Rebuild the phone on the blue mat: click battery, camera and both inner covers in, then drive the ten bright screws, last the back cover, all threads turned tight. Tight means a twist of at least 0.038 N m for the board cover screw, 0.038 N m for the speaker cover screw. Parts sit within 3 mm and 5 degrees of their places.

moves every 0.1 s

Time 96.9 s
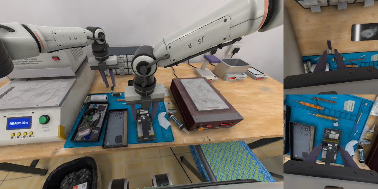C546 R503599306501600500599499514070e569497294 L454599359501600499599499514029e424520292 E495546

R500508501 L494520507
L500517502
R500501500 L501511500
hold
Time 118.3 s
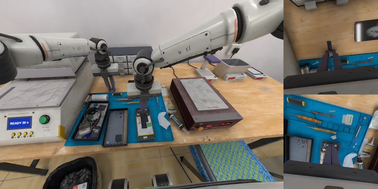C546 R502605319499600504599501513000e567504299 L453608360500600502600500509016e422524293 E495546

hold
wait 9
L496501510505500501500
hold
hold
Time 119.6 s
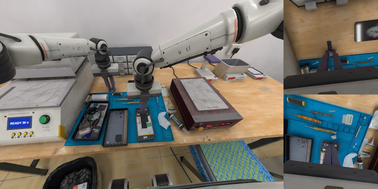C546 R502605319499600504599501513000e567504299 L453608360500600503600500509016e422524293 E495546

hold
hold
hold
hold
hold
hold
hold
hold
hold
hold
hold
hold
hold
hold
hold
hold
L496501510
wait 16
L496501510
hold
hold
hold
hold
hold
hold
hold
hold
hold
hold
hold
hold
hold
hold
L496501511
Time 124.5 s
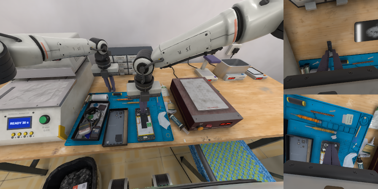C546 R502605319499600504599501513000e567504299 L453608360500600503600500509016e422524293 E495546

hold
L496501511505499500500
hold
hold
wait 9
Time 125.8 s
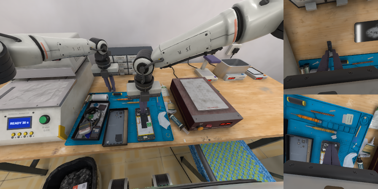C546 R502605319499600504599501513000e567504299 L453608360500600503600500509016e422524293 E495546

hold
hold
hold
hold
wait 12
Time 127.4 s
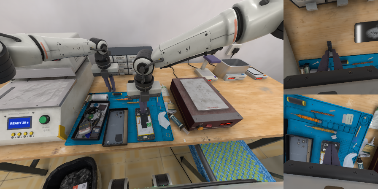C546 R502605319499600504599501513000e567504299 L453608361500600504600500510016e422524293 E495546

hold
hold
L496501510
hold
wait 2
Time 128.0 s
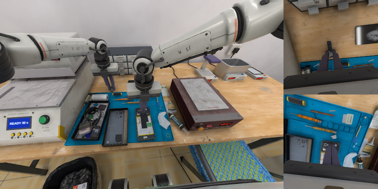C546 R502605319499600503599501513000e567504299 L452608363500600507600499509016e421524292 E495546

L499501501
hold
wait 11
L500497500
L500492500499500500500
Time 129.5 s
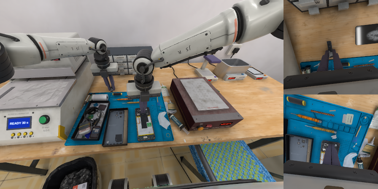C546 R502605319499600503599501513000e567504299 L452608363500600507600500509016e421523292 E495546

L500486499497500500500
L501484499495500500500
L501487499496500500500
L500493499497500500500
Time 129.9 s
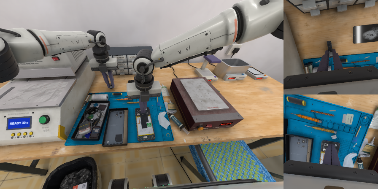C546 R502605319499600503599501513000e567504299 L452601362500600501600500510016e424523293 E495546

L500497500
hold
hold
hold
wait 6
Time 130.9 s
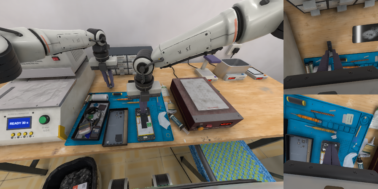C546 R502605319499600503599501513000e567504299 L452600362500600500600500509016e425523293 E495546

hold
hold
hold
hold
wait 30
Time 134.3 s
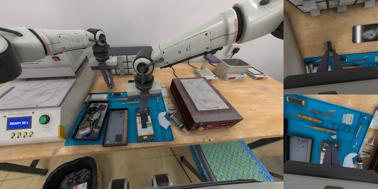C546 R502605319499600503599501513000e567504299 L452600362500600500600500509016e425523293 E495546

hold
hold
hold
hold
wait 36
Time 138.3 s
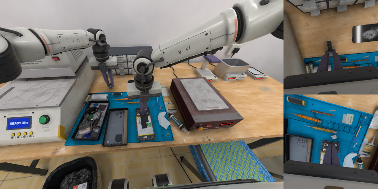C546 R502605319499600503599501513000e567504299 L452600362500600500600500509016e425523293 E495546

hold
hold
hold
hold
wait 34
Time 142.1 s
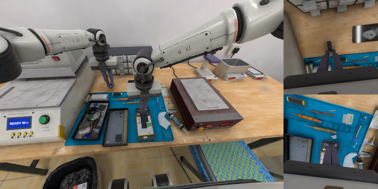C546 R502605319499600503599501513000e567504299 L452600362500600500600500509016e425523293 E495546

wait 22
R500501499
R500499499
R500495499
R500489499
R500481500
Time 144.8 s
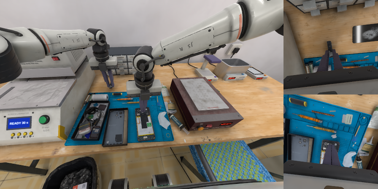C546 R502602318499600503599501513000e568503298 L452600362500600500600500509016e425523293 E495546

R500474500500500500540
R501460501
R503450500500498500500
R510456498500488500500
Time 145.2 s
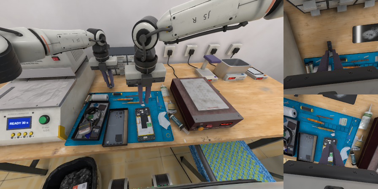C546 R503584319498600503599501517026e572497294 L452600362500600500600500509016e425523293 E495546

R517469497499478500500 L501498498500502500500
R523480497499470499500 L508488488500508500500
R526486496500465499500e527503494 L517478475500514500500
R527489495500464499500 L525482462500521500500
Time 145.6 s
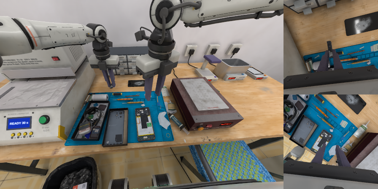C546 R514575317498600502580501560040e584497291 L458595355500600501600500494016e422517290 E495546

R528490495499464499500 L530494454499526500500
R529491495499464499500 L532500450499528499500
R529490495500464499500 L532500450499529499500e492486491
R528489495500464499500 L533500450499529500500e499487494
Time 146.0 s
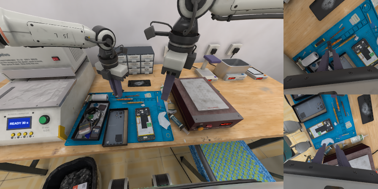C546 R526571315498600501536500593040e596501288 L472594333500600501588500452016e416510286 E495546

R528490496500464499500 L533500450499529500500e503490497
R529490496500463499500 L533500450499529500500e506492498
R529490495500463499500 L533500450499528500500e509494500
R529490496499464499500 L533501450499528500500e513495502
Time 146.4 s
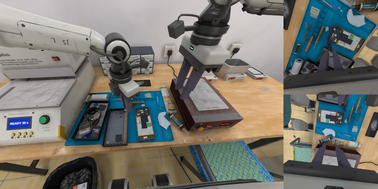C546 R539566313498600500481500598040e607506283 L486594311500600501559501419016e419506284 E495546

R528490496499464499500 L533501450499529500500e517495503
R528490495500464499500 L533500451499528499500e521496503
R529490495501464499500 L531501453499527499500
R529489496500464499500 L523506465499520500500
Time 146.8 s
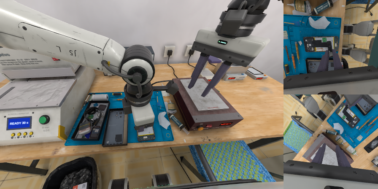C546 R552561311499600500433500574040e616510277 L500594290500600501521501402016e428503286 E495546

R528490496500463499500e515507486 L514512479499512500500
R528490496500463499500 L507512490499506499500
R527490496500465499500 L502509497
R524491497500469500500
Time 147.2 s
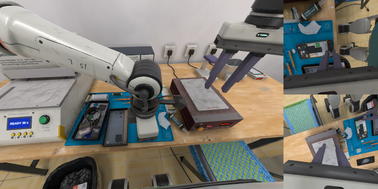C546 R564557309500600500404500529040e622515271 L503599286501600500513500401016e432505288 E495546

R520493497500474500500
R514495498500481499500
R509497499500489499500
R504498499500495500500
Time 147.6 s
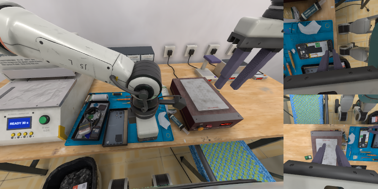C546 R570555308500600500400500504040e625517268 L503599286501600500513500401016e432505288 E495546

hold
hold
hold
L500506499
L499511498
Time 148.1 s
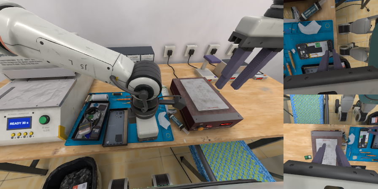C546 R570555308500600500400500504040e626518268 L503600286501600500514500401016e432506288 E495546

L499512499500501500500
L500509500
L500506500
L500504500
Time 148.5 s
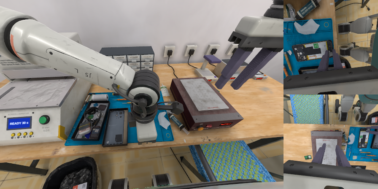C546 R569555308500600500400500504040e626518268 L503604286500600500513500401016e433508289 E495546

L500503500
L500502500
hold
L500500500500500500510
L500500500500500500507
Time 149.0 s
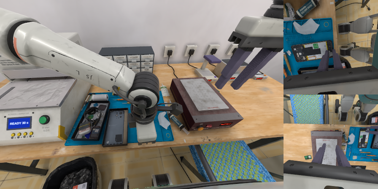C546 R569555308500600500400500504040e626518268 L503605286500600500513500401016e433508289 E495546

hold
hold
L501499500500500500493
L503497501
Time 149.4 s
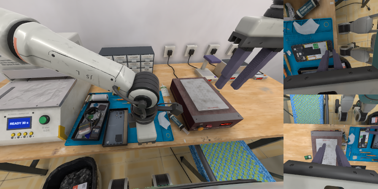C546 R569555308500600500400500504040e626518268 L503605286500600500513500401016e433508289 E495546

L506496503
L507497504
L506500503
L503501502
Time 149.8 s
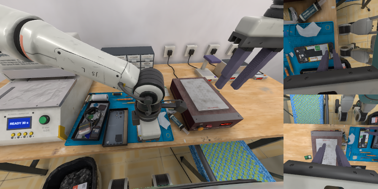C546 R569555308500600500400500504040e626518268 L505604287500600500513500401016e435508289 E495546

hold
hold
L500500500500500500484
hold
hold
